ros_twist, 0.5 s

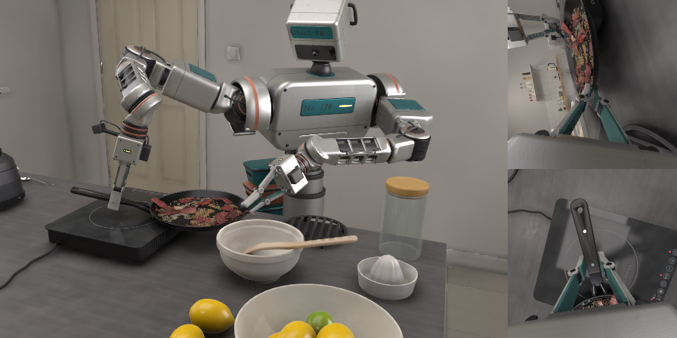R 368 -746 946, -9 -28 -95, -96 29 0, 26. L 463 -415 920, 25 -87 -41, 14 46 -88, 8. Camera 1548 -882 1387, -87 38 -29, 40 92 2

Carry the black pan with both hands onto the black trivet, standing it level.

right_twist: {linear: {x: 0.001, y: -0.001, z: 0.070}, angular: {x: 0.00, y: 0.00, z: 0.00}}
right_gripper: {position: 0.000}
left_twist: {linear: {x: 0.000, y: -0.001, z: 0.074}, angular: {x: 0.00, y: 0.00, z: 0.00}}
left_gripper: {position: 0.000}
